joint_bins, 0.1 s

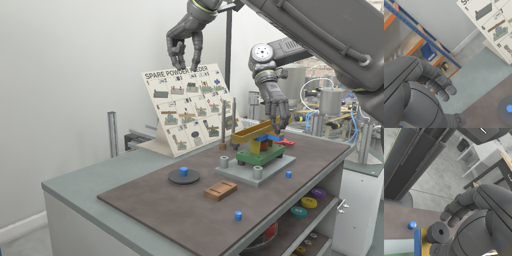R joints 109 37 -117 94 146 -81 -103, 428 -119 148, -5 4 -100, -82 57 6, 31, tips 13 18 104, 20 61 105, 5 61 105, -8 34 55, -18 33 50. L joints 135 40 -114 105 91 -71 64, 534 138 321, 0 0 -100, -100 0 0, 25, tips 13 -21 105, 20 -58 105, 5 -58 105, -8 -34 56, -18 -33 50. Torso joints 718. Base. Camera 29 688 397, 64 -71 -29, -75 -67 0

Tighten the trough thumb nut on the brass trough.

127 128 128 128 128 128 127 82 128 130 128 128 126 128 128 126 128 128 128 128 128 128 128 128 128 128 128 128 128 128 79 128 128 128 128 128 128 128 128 128 128 128 128 128 128 128 128 128 128 128
